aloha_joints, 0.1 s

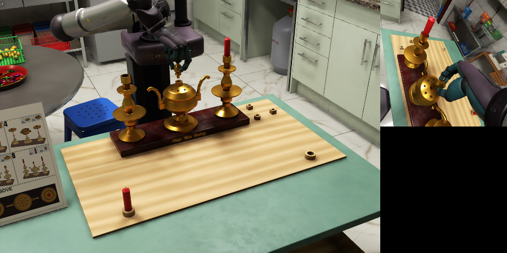R joints 84 91 114 122 -74 74 -5, 417 -50 255, -1 0 -100, 71 70 -1, 19, tips 15 30 124, 23 64 125, 6 63 125, -11 42 56, -22 42 51. Torso joints 728. Base. Camera 1680 -517 809, -80 32 -50, 38 92 -3
[1.472, 1.582, 1.991, 2.125, -1.291, 1.293, -0.081, 0.20, 0.015, 0.030, 0.124, 0.023, 0.064, 0.125, 0.006, 0.063, 0.125, -0.011, 0.042, 0.056, -0.022, 0.042, 0.051, 0.728, 0.000, 0.000, 0.000]

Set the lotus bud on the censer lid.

[1.471, 1.586, 1.983, 2.125, -1.301, 1.286, -0.082, 0.04, 0.016, 0.043, 0.120, 0.022, 0.056, 0.123, 0.006, 0.057, 0.123, -0.011, 0.042, 0.056, -0.021, 0.042, 0.051, 0.729, 0.000, 0.000, 0.000]
